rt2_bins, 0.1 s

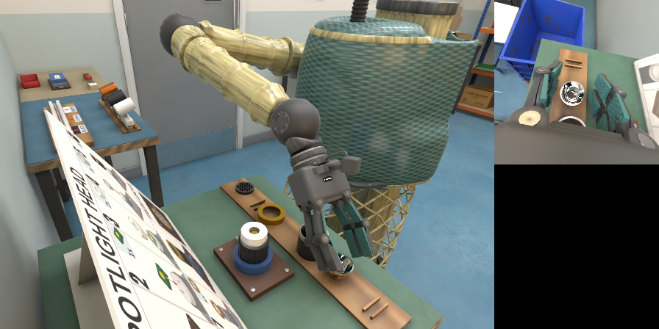R 365 557 62, -14 72 -68, 98 19 0, 57. Camera 615 840 420, -24 -83 -51, -96 26 3

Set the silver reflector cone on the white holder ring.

0 128 128 127 128 128 128 126
